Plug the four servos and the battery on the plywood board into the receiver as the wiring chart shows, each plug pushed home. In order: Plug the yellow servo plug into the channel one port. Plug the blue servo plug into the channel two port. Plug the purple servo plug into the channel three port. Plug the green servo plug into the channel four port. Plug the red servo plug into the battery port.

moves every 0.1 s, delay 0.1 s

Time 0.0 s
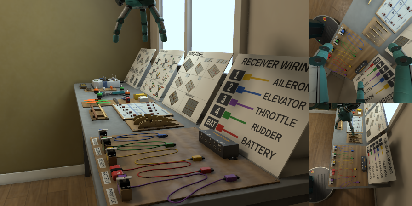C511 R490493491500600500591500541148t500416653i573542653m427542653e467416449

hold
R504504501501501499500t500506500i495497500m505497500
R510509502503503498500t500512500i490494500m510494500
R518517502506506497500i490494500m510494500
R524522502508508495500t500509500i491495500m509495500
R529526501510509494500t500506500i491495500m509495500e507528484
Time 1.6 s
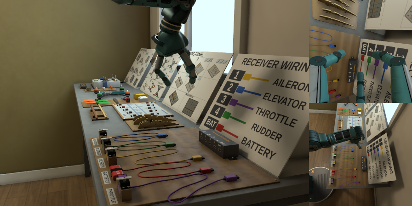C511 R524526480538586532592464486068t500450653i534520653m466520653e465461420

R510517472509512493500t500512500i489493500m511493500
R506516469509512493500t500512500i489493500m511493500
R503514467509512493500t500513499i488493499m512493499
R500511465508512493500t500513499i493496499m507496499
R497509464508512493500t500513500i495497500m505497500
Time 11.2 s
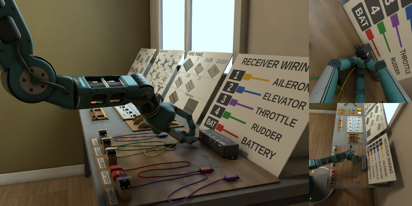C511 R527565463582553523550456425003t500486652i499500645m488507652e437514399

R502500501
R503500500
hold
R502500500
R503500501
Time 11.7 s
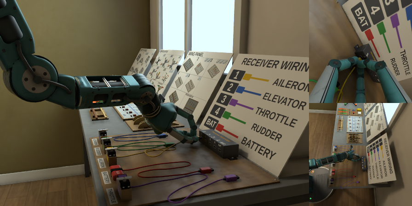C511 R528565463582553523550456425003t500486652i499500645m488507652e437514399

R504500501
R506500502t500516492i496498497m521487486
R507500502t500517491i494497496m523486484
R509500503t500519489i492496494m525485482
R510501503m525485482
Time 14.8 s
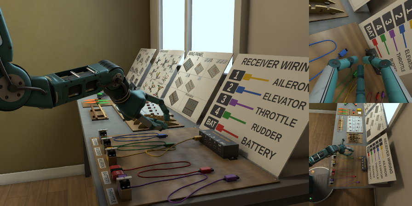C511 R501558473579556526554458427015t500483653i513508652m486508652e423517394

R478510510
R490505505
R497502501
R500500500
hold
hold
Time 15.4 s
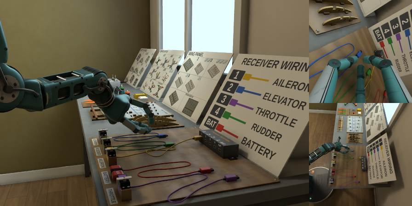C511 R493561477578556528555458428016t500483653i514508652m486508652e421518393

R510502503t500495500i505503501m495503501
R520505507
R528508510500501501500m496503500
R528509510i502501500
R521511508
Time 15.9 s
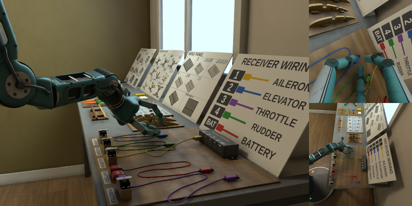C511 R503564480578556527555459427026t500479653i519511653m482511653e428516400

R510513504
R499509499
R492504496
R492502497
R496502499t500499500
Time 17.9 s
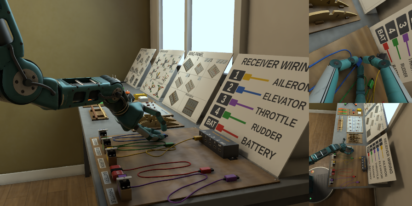C511 R503568480579556526554459427014t500485653i512507653m485509653e428516401

Rt500517491i482489487m520488487
Rt500518490i486492490m521488486
Rt500518490m522487485
R500500500
R500493500
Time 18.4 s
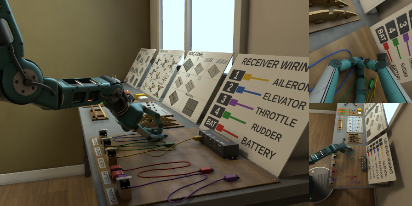C511 R503568480579556526554459427003t500487652i500500644m487507651e428515401

R499486500t500516491i495497496m519489487
R500482500t500513493i498499499m515491491
R499484499
R500490499
R500496500
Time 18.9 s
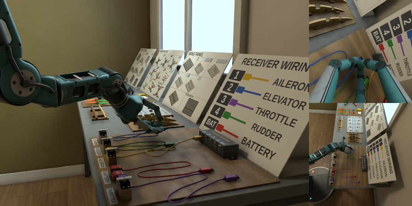C511 R503561480578556526554459427003t500486652i500500644m487508651e427516400

hold
hold
hold
R506499491
R514499482500499500500
R523499471500498499500
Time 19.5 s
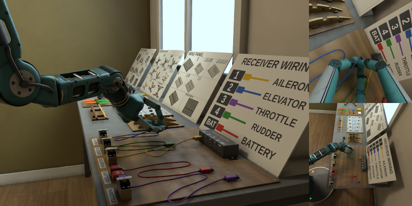C511 R504561478578556526554459427003t500486652i500500644m487508651e427516399

R530498464t500513494i497498498
R532499459499499499500
R532499461499498499500
R531503468
R530507478
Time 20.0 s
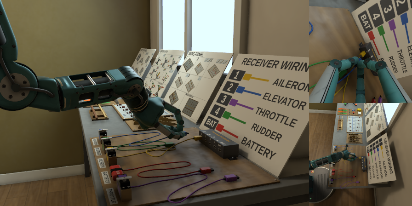C511 R521561458578555529556457429003t500486652i500500644m487508651e431516393

R524511490
R517511499
R508507502
Rt500513493i497498497m514491492
hold
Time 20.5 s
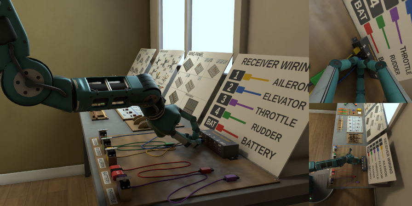C511 R529565456578555529556457429003t500486652i500500644m487508651e436515395

hold
Ri498499499
hold
hold
R502500500501499499500
R503500501501499498500
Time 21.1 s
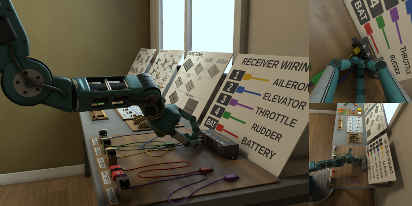C511 R529565456578555529556457429003t500486652i500500644m487508652e436515395

R503500501
R503500501
R503500501
hold
R501501500
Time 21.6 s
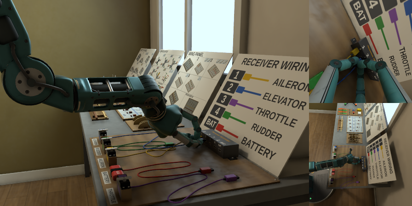C511 R530565457579553530556457429003t500486652i500500644m487508652e437514395

R502501500
R504501501
R505500501
R506500502t500515492i496498497m516489490
R507500502t500516491i494496495m519488488
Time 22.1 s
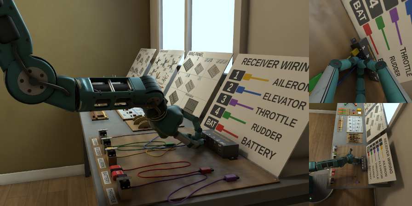C511 R531565457579554530556457429003t500487652i500500644m487508652e439514396

R509500503t500518490i492495494m521487486
R511499503m521487486
R511499503m521487486
R510500503m520487487
R509500502
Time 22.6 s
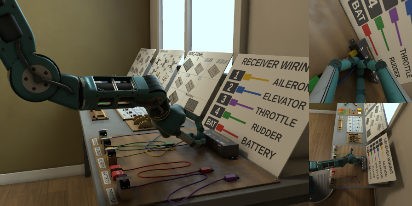C511 R532565457579554530556457429003t500487652i499500644m487507651e441513397

R508500502
R507500502
R506500502
hold
hold
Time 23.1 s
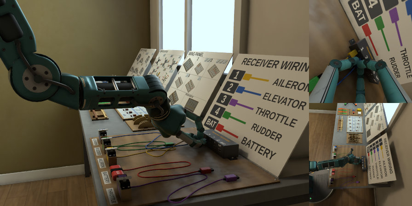C511 R532565457579554530556457429003t500487652i499500644m487507651e441513397

R506500501
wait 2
R504500501t500509495i496498497m511493494
R502500500t500499500i499500500m501500500
R502500500i501500500m499500500
R501499500t500499500i501501500
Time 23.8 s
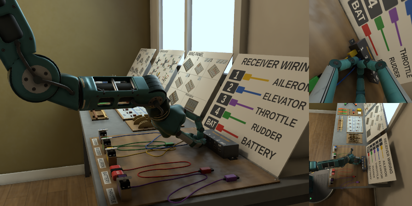C511 R532565457579554530556457429005t500485652i499500644m486508652e440513397

R500497499
R498495499
R496494498
R493492498t500502499
R489485496
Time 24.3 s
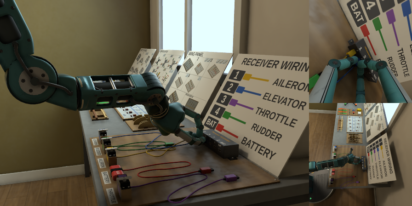C511 R531563457579553530556457429005t500484652i500500644m486508652e439514396

R487479492t500500499i505503503m501499500
R490483478t500499501i509505506m500500501
R495491462500501501500i511506507
R500498451500502501500t500499501i509505505
R502500448500503501500i506504503
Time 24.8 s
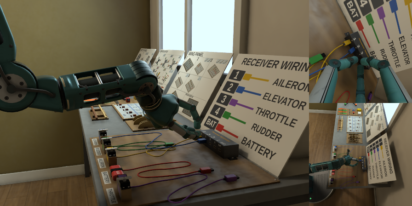C511 R527556443579554529556457429013t500484653i510506651m486508652e430517389

R502502448500503501500
R502503449500502501500
R502504449500502501500
R502505449500502501500i501501501
R502507451
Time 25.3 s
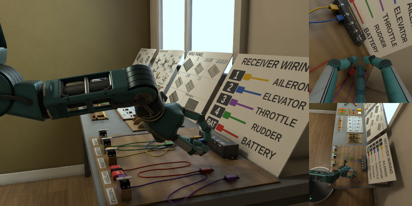C511 R528557416579555527554459427015t500484653i514508652m486508652e426518383

R502509455
R502509466499501500500
R502507477
R501504489
R500501496
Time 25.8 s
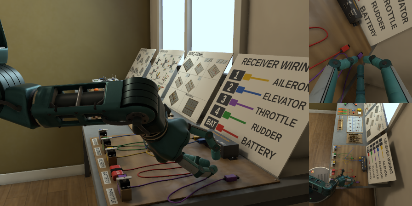C511 R529561400579556526553458426016t500484653i514508653m486508652e427518381

hold
hold
hold
R509503502500501500500t500494500i504503500m495503500
R518507505500503500500
R523510507500503500500
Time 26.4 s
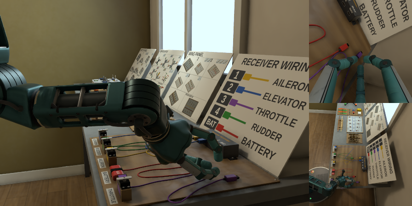C511 R532562401579556524552458425023t500480653i517510653m483510652e430517381

R522512507500503500500
R516512504
R508511502
R503507500
hold
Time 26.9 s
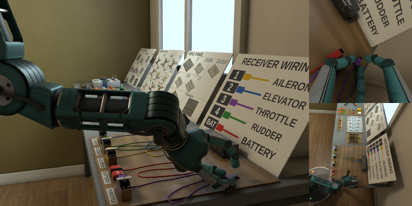C511 R539568403580555522550458424026t500479652i519511653m481511652e437516381

hold
hold
hold
R500501500500499501500t500504500i495497499m504497500
Rm508495500
R501502500t500504500i495497500m504498500
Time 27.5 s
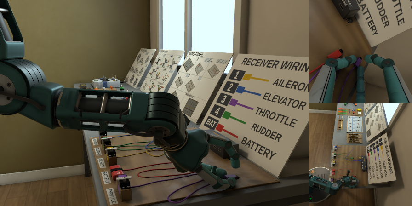C511 R539568403580556523551459424022t500481652i517510652m483510652e438515381

Rt500504500i496498500m504498500
R500501500t500499501i496498501m501500500
R500502500t500505497i493496495m510494495
Rt500512494i485491490m518490489
Rt500517490i480489484m524486483
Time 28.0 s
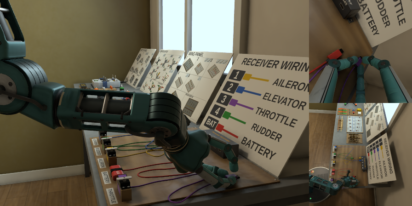C511 R539568403580556523551459424013t500484652i511506652m487508653e438515381

Rt500518490i484491488
R500500500i492495494m523487484
R499493500i493496496
R499486500t500515492i496498498m521488486
R499482499t500512495i500500501m517490490
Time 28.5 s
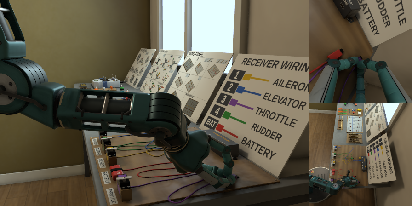C511 R539567403580556523551459424003t500485651i499499644m488507652e437515381

R499484499
R499490500t500512494
R500496500i499499500
hold
hold
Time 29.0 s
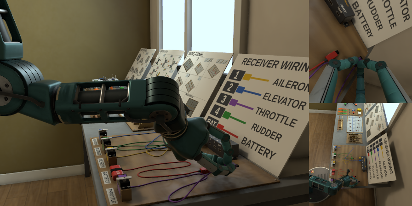C511 R539561403580556523551459424003t500485651i499500644m488507652e436516381

R497500512500499499500
R493499524
R488499538500498499500
R486498546501498499500
R484499551501498499500
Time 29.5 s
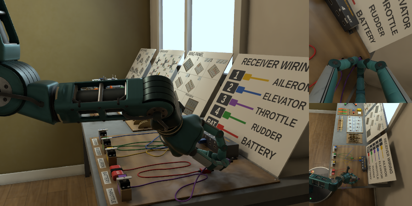C511 R536561411580555524551458425003t500485651i499500645m488507652e434516383

R485499551501497499500
R484499551i499499499m517489490
R485499550501498499500m517489490
R491503546501498499500m517489490
R498507538501498499500t500513493i497498498m518488488
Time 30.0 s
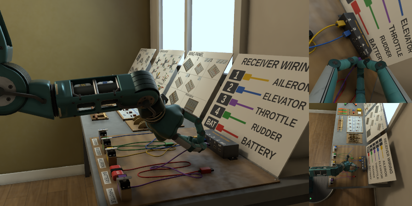C511 R528561440580554527553458426003t500485651i499500644m488507652e430517389

R506511524501498500500m518488488
R511511511t500515492i495497496m520487486
R509507502t500517491i493496495m522485484
R503503500t500512494i498499499m516488489
Rm516488489
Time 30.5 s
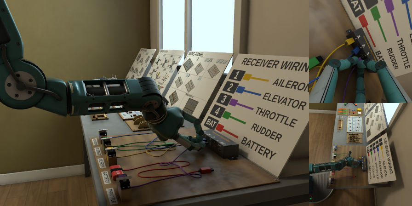C511 R531565449579553529555459427003t500485651i499500644m488507652e435515392

Rm516488489
R500499500m516488489
Rm516488489
Rm516488489
Rm516488489
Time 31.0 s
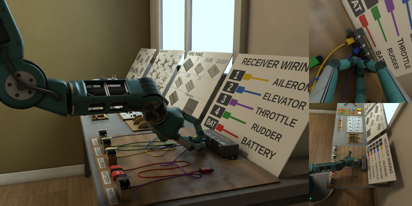C511 R531565449579553530555459427003t500485651i499500644m488507652e435515392

Rm516488489
Rm516488489
Rm516488489
R501500501m516488489
R503499501m516488490
R503499501m516487490
R503500501t499512494m516487490
R502501501t499512494m516487489
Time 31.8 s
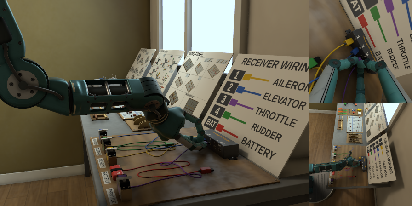C511 R532565449579553530555459427003t500485651i499500644m488507652e436515393

R502500500t499512494m516487489
R502500500t499512494m515487489
R502500500t499512494m515487489
R503500501t499512494m515487489
R504500501t499512494m515487489
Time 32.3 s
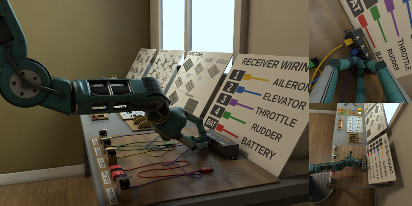C511 R532565449579553530555459427003t500485652i499500644m488507652e437515393

R506500502t499513493i497498498m516486488
R507500502t499515492i495497496m519485486
R509500503t499517491i493496495m521484485
R510500503i492495494m522483484
R511500504m522484483
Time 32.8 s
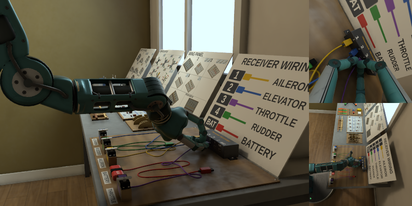C511 R534565450579554530555459427003t500485651i499499644m488507652e439514394

R511500504t499517491m522484484
Rm522484484
Rt499517490m521484484
R507500502t499517490m521484484
R506500501m521484484
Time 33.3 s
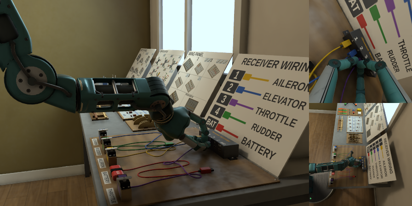C511 R534565450579554530555459427003t500485651i499499644m488507652e440514394

R505500501t499517491i493496495m521484484
Rt499517491m521484484
Rt499517491m521484484
Rm521484484
Rt499517491m521484484
Rt499517491m521484484
Rt499513493i494497496m516487489
R504500501t500505498i498499499m506495497
R502500500t500499500i501500500m499500500
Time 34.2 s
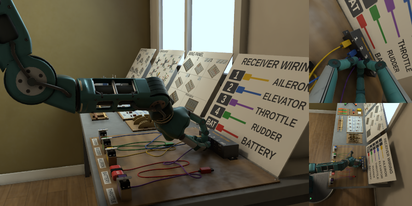C511 R534565450579554530555459427004t500485651i499499644m488507652e440514394

R502499500
R501499499
R499497499
R498495499
R496493499t500503499m502499499
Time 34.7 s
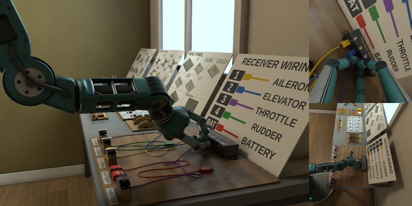C511 R534564450579553530555459427006t500482652i499500644m487508652e439514393

R493492497m501499500
R489486497i501501501
R485481497t500500501i508505505m499501501
R473484502500502500500i511506506
R461491507499505501500t500499501i511507506m498501500
